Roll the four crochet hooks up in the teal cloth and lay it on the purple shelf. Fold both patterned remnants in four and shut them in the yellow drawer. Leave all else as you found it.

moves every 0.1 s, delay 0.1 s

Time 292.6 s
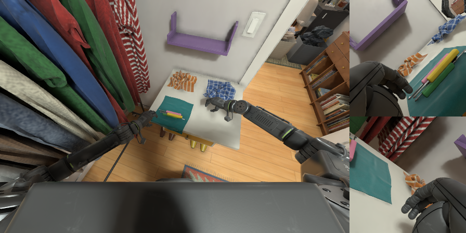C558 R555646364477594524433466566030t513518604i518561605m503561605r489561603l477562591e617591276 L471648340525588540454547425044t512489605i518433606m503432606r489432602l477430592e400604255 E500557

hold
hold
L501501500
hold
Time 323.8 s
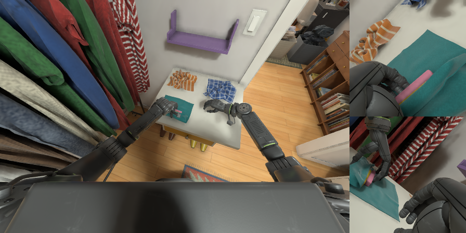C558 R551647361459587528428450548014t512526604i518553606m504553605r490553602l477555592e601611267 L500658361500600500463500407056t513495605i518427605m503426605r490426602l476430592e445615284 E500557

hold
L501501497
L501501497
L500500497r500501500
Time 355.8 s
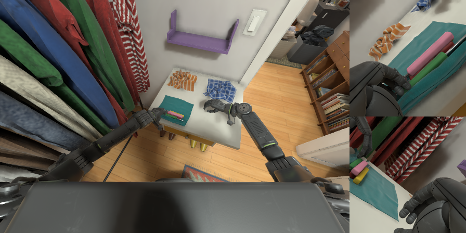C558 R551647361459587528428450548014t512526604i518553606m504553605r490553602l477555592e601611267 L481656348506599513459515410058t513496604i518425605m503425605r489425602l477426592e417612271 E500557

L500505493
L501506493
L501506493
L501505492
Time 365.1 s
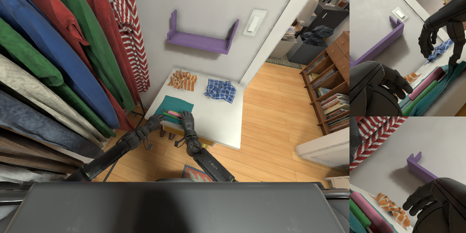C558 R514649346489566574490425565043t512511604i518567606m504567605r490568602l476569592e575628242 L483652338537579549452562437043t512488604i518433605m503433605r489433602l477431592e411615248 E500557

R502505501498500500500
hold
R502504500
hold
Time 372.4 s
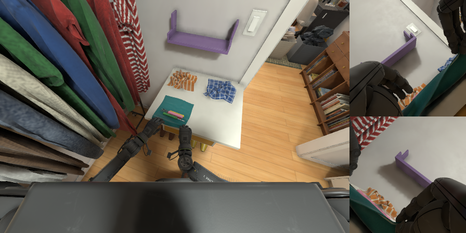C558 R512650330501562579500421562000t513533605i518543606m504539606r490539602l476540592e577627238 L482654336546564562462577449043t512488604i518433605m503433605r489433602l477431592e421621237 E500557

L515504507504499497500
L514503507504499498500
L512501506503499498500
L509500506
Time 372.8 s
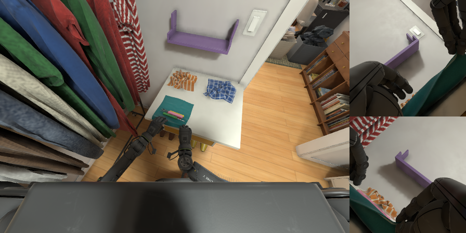C558 R512650330501562579500421562000t513533605i518543606m504539606r490539602l476540592e576627238 L487655339547559566466581452043t512488604i518433605m503433605r489433602l477431592e429625238 E500557

L507499506501500499500
L507498506
L505497505
L504496505
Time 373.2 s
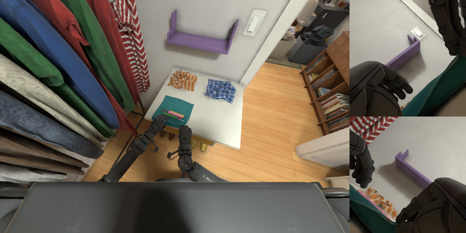C558 R512650330501562579500421562000t513533605i518543606m504539606r490539602l476540592e576627238 L489655341548558566467582453043t512488604i518433605m503433605r489433602l477431592e431625240 E500557

L502495505
L501495505
L499496506
L497497507
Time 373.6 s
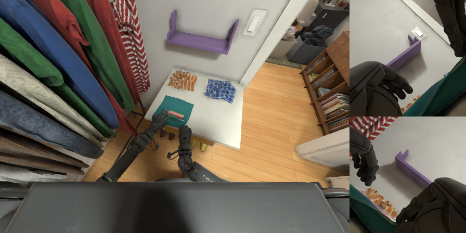C558 R512650330501562579500421562000t513533605i518543606m504539606r490539602l476540592e576627238 L490653343548558566466582453043t512488604i518433605m503433605r489433602l477431592e431625242 E500557

L495498506
L494498505
L492498504
L491498504
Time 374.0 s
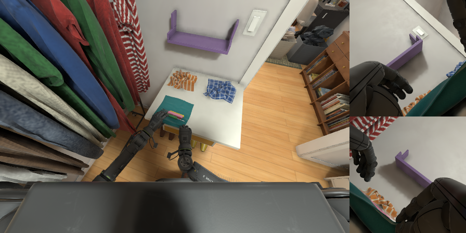C558 R512650330501562579500421562000t513533605i518543606m504539606r490539602l476540592e576627237 L487652346548558566466582453043t512488604i518433605m503433605r489433602l477431592e429624244 E500557

L490499503
L491499503
L491499503
L491499503
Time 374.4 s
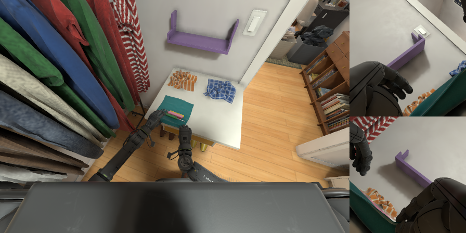C558 R512650330501562579500421562000t513533605i518543606m504539606r490539602l476540592e577627238 L484651347548558566467582453043t512488604i518433605m503433605r489433602l477431592e427624245 E500557

L490499502
L490499502
L490499502
L491499502
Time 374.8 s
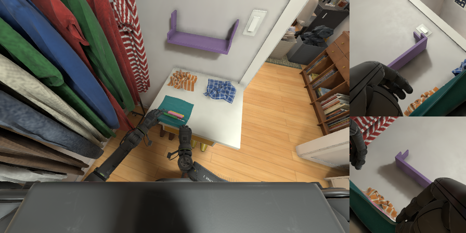C558 R512650330501562579500421562000t513533605i518543606m504539606r490539602l476540592e577627237 L480650348548558566466582453043t512488604i518433605m503433605r489433602l477431592e424623246 E500557

L491499502
L491499501
L492499501
L494499501
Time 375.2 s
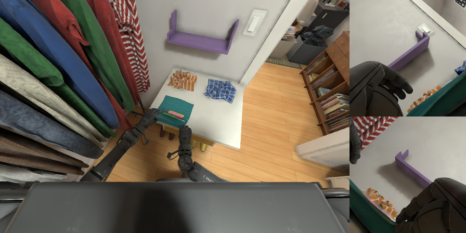C558 R512650330501562579500421562000t513533605i518543606m504539606r490539602l476540592e577627237 L476650349548558566467582453043t512488604i518433605m503433605r489433602l477431592e421621246 E500557

L497500500
hold
hold
hold
L501500499502500499500t500495500i500505500m500505500r500505500l500505500
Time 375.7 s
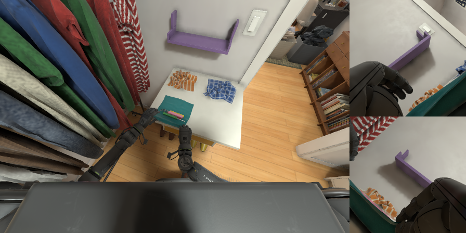C558 R512650330501562579500421562000t513533605i518543606m504539606r490539602l476540592e577627237 L475650349548558566467582453043t512488604i518433605m503433605r489433602l477431592e420621246 E500557

L500499498504500498500
L498498498506500496500t500495500i500505500m500505500r500505500l500505500
L497497497507500495500t500499500i500501500m501500500r500505500l500505500
L497497497508500494500t500495499i500503499m500501500r500506500l500506500
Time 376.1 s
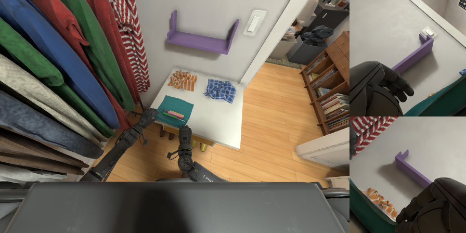C558 R512650330501562579500421562000t513533605i518543606m504539606r490539602l476540592e577627237 L474649349549553569469585457033t513484604i518438605m503438605r489438602l477436592e422621246 E500557

L497498497509500494500t500499500i500502500m500502500r500501500l500501500
L497498497509500494500t500498500i500502500m500501500r500503500l500503500
L497499496508500494500t500494499i500504500m500502500r500503500
L498499496507499494500t500499500i500501500m500500501r500501500l500501500
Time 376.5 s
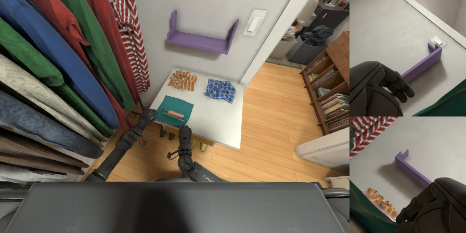C558 R512650330501562579500421562000t513533605i518543606m504539606r490539602l476540592e577627237 L473648348553542574475591466029t513482604i518441605m503439605r489442602l477440592e425623244 E500557

L499500496506500496500t500501500i500499500m500501500r500497500l500497500
Lr500496500l500496500
L500501499502500499500
hold
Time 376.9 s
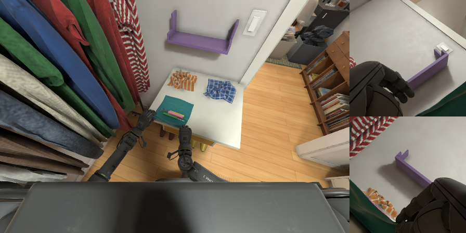C558 R512650330501562579500421562000t513533605i518543606m504539606r490539602l476540592e577627238 L472647347555534576480594472028t513481604i518440605m503440605r489440602l477438592e427624244 E500557

L501500499
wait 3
L502502500
L502503502
L502503504
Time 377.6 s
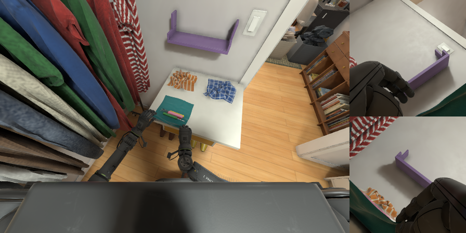C558 R512650330501562579500421562000t513533605i518543606m504539606r490539602l476540592e577627238 L472647348555534577480594473028t513481604i518440605m503440605r489440602l477438592e428624244 E500557

L502502505
L503501504
L503501503
hold
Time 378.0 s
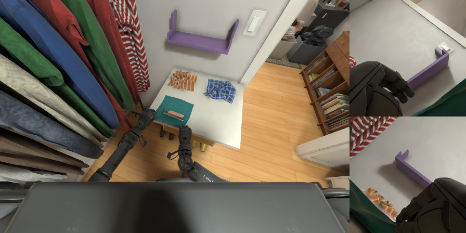C558 R512650330501562579500421562000t513533605i518543606m504539606r490539602l476540592e577627237 L472648349555534577480594473028t513481604i518440605m503440605r489440602l477438592e428624246 E500557

L502500501
hold
hold
hold
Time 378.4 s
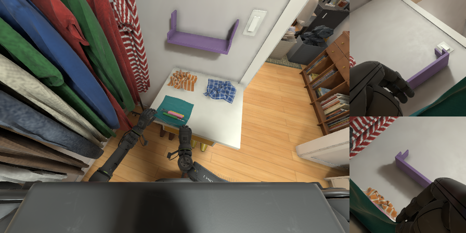C558 R512650330501562579500421562000t513533605i518543606m504539606r490539602l476540592e577627237 L473648350555534577480594473028t513481604i518440605m503440605r489440602l477438592e429624247 E500557

L501501499t500498500i500503500m500502500r500503500l500503500
L501502498499500501500t500496500i500505500m500504500r500505500l500505500
Lm500504500r500505500l500505500
L501503498498500501500t500496500i500505500m500504500r500505500l500505500
L500503498498500501500t500497500i500505500m500504500r500505500l500505500
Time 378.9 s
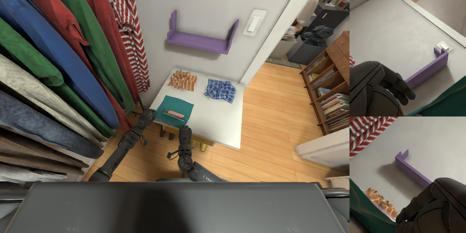C558 R512650330501562579500421562000t513533605i518543606m504539606r490539602l476540592e577627237 L473648350554535576480594472021t513478604i518445605m503444605r489444602l477443592e429624247 E500557

L500504498498500502500t500497500i500505500m500504500r500505500l500505500
L500503498498500502500t500497500i500505500m500504500r500506500l500505500
L501504498t500497500i500505500m500505500r500506500l500505500
L501503498498500501500t500496500i500505500m500505500r500506500l501506500
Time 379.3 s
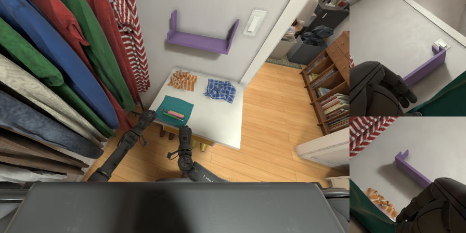C558 R512650330501562579500421562000t513533605i518543606m504539606r490539602l476540592e577627237 L472649350554538575478593469012t513474604i518451605m503449605r489451602l476449592e428624246 E500557

L501504498498500501500t500496500i500506500m500505500r500506500l501506500
Lt500496500i500506499m500505500r500506500l500506500
L501502498499500501500t500496500i500506499m500505500r500506500l500505500
Lt500496500i500505499m500505500l500505500
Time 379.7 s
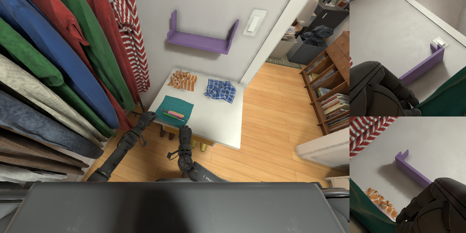C558 R512650330501562579500421562000t513533605i518543606m504539606r490539602l476540592e577627237 L472650349553540575477592468001t513470604i518458605m503455605r489458603l477456592e427624246 E500557

L501501499t500496500i500504499m500505500
Lt500494500m500505500
Lt500494500
Lt500492500
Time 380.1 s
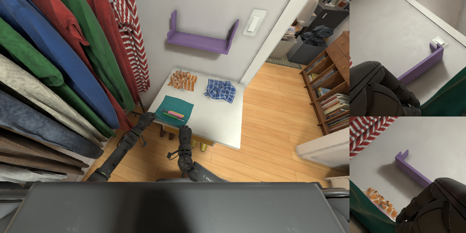C558 R512650330501562579500421562000t513533605i518543606m504539606r490539602l476540592e577627237 L472651349553540574477592467000t513469605i518458605m503460606r489461603l477460592e427624246 E500557

Lt500492498i499506498m500503499
Lt501487495i498508497m500504498
Lt501482493i498511496m501505497
hold
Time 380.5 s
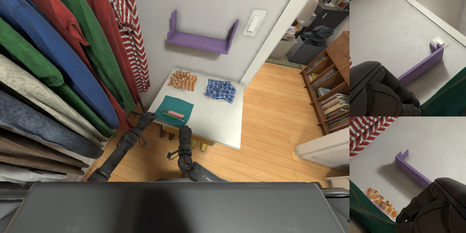C558 R512650330501562579500421562000t513533605i518543606m504539606r490539602l476540592e577627237 L472651349553540575477592467000t512468606i518458605m503461606r489461603l477460592e427624246 E500557

hold
hold
R502500501499500500500 L502499501497500502500
R503498504497500501500 L503496502494499504500
R505496508494500501500 L504493505491499507500
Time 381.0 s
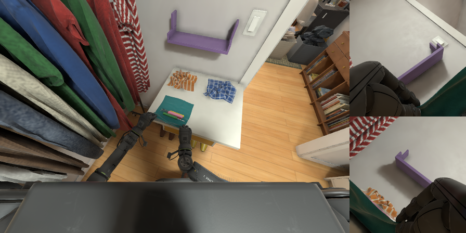C558 R512650330501562578500422562000t513533605i518543606m504539606r490539602l476540592e577627238 L472651349553541574476591466000t513468606i519459605m504461606r489461603l477460592e427624246 E500557

R506494511492500500500 L504490507488498509500
R506493513490500500500 L505488508486498510500
R506493513490500500500 L505488508486498510500
R506493513490500501500 L506490510486499510500
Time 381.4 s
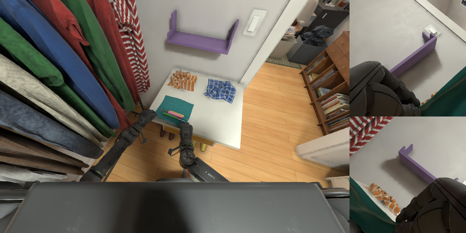C558 R514648334501569573500427569000t513533605i518543606m504539606r490539602l476540592e576627238 L473648352547555569469583454000t513468606i519459605m504461606r489461603l477460592e421621247 E500557

R506493514490500501500 L507492512486499510500
R507494515489500500500 L507494513486500510500
R507495515489500500500 L507494514487500509500
R507496514489500500500 L507494514487500509500
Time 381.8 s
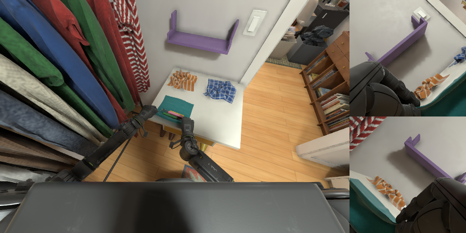C558 R515645339501577563501437577000t513533605i518543606m504539606r490539602l476540592e575628241 L475645356539571558461570441000t513468606i519459605m504461606r489461603l477460592e412615256 E500557

R507496514489500500500 L507495514486500509500
R507497514489500500500 L506497514487500509500
R507499513489500501500 L506500513487500509500
R506501513490500501500 L505502513488500509500
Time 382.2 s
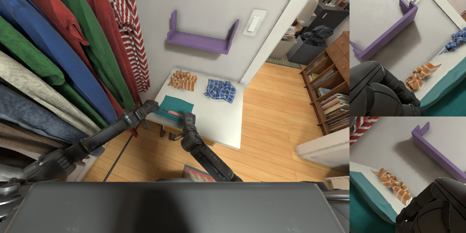C558 R517644343501585552501448585000t513533605i518543606m504539606r490539602l476540592e575627247 L476644360531583546454555430000t513468606i519459605m504461606r489461603l477460592e407605271 E500557

R506503512490500501500 L506503512488500508500
R506504512491500500500 L506504512489500508500e496467530
R506505512491500500500e489497527 L507504512489501508500e499468529
R505506513491500500500e492496529 L506505512489501508500e501470527
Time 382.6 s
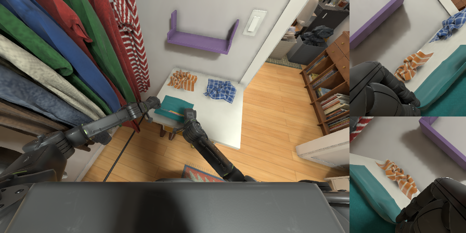C558 R518644348500591542501458591000t513533605i518543606m504539606r490539602l476540592e574627254 L477645365522591534450541424000t513468606i519459605m504461606r489461603l477460592e407595283 E500557

R505506512491500500500e493495529 L506505511489500507500
R506506510492500500500e490496524 L507505509490500507500
R506507509493500501500e488497520 L507505510491500507500
R507510510493500501500 L508506511491500507500
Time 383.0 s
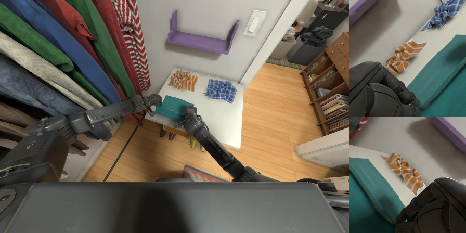C558 R520646352501595532501468595000t513533605i518543606m504539606r490539602l476540592e577625262 L479647368515597521447526419000t513468606i519459605m504461606r489461603l477460592e412588294 E500557

R507511511493500501500 L508508513491500507500
R507512513493500501500 L510510513491501506500
R505503504500500500500 L503505504499500500500 B500500500
hold
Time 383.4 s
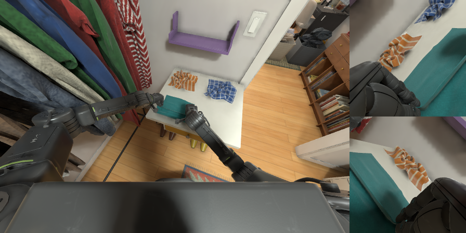C557 R522648356500597525501475597000t513533605i518543606m504539606r490539602l476540592e577624267 L481648371509598515446517418000t513468606i519459605m504461606r489461603l477460592e416585300 E500557

R501500498
hold
hold
L502502502
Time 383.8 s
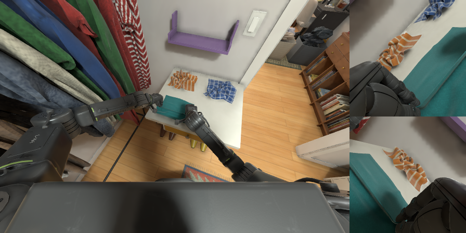C557 R521647354501596527501473596000t513533605i518543606m504539606r490539602l476540592e577624265 L479648370510598514446517417000t513468606i519459605m504461606r489461603l477460592e415585299 E500557

Le489502491
hold
Le490508487
hold
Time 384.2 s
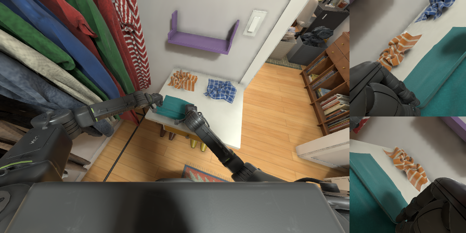C558 R521647354501596527501473596000t513533605i518543606m504539606r490539602l476540592e576624264 L479648370510599514446517417000t513468606i519459605m504461606r489461603l477460592e414586297 E500557

hold
hold
hold
L501500499
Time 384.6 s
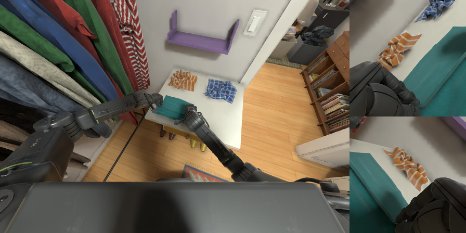C558 R520648353501596527501473596000t513533605i518543606m504539606r490539602l476540592e576624264 L479649370510599514446517417000t513468606i519459605m504461606r489461603l477460592e414589295 E500557

hold
hold
Le492507489
Le495519482
